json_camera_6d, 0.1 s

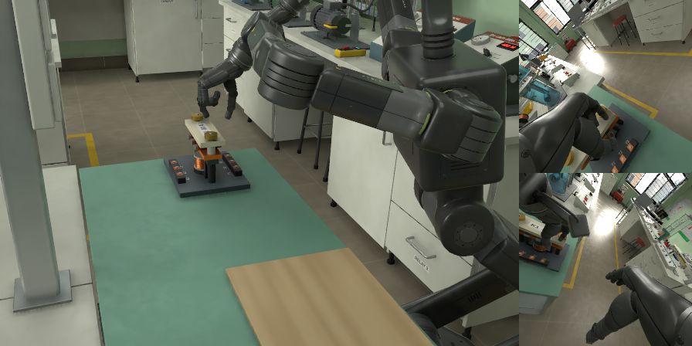R 14 -296 1436, -2 91 42, -100 -2 -1, 96, tips 15 -12 123, 21 106 124, 4 106 125, -13 107 122, -28 104 102. L -103 -142 1299, -2 90 43, 100 5 -6, 23, tips 15 -19 125, 16 -70 125, 6 -44 74, -10 -40 66, -21 -39 59. Base. Camera 556, 2 -91 -42
{"right": {"position": [0.014, -0.296, 1.436], "rotation": [0.001, 0.420, -0.908, -1.000, -0.017, -0.008], "gripper": 0.096, "thumb": [0.015, -0.012, 0.123], "index": [0.021, 0.106, 0.124], "middle": [0.004, 0.106, 0.125], "ring": [-0.013, 0.107, 0.122], "little": [-0.028, 0.104, 0.102]}, "left": {"position": [-0.103, -0.142, 1.299], "rotation": [0.076, -0.422, 0.903, 0.997, 0.052, -0.059], "gripper": 0.023, "thumb": [0.015, -0.019, 0.125], "index": [0.016, -0.070, 0.125], "middle": [0.006, -0.044, 0.074], "ring": [-0.010, -0.040, 0.066], "little": [-0.021, -0.039, 0.059]}, "base": [0.000, 0.000, 0.000]}

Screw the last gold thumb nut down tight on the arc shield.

{"right": {"position": [0.014, -0.296, 1.436], "rotation": [0.000, 0.421, -0.907, -1.000, -0.016, -0.008], "gripper": 0.096, "thumb": [0.015, -0.012, 0.123], "index": [0.021, 0.106, 0.124], "middle": [0.004, 0.106, 0.125], "ring": [-0.013, 0.107, 0.122], "little": [-0.028, 0.104, 0.102]}, "left": {"position": [-0.105, -0.137, 1.291], "rotation": [0.067, -0.420, 0.905, 0.998, 0.047, -0.052], "gripper": 0.027, "thumb": [0.015, -0.019, 0.125], "index": [0.014, -0.079, 0.126], "middle": [0.007, -0.043, 0.074], "ring": [-0.010, -0.040, 0.066], "little": [-0.021, -0.039, 0.059]}, "base": [0.000, 0.000, 0.000]}
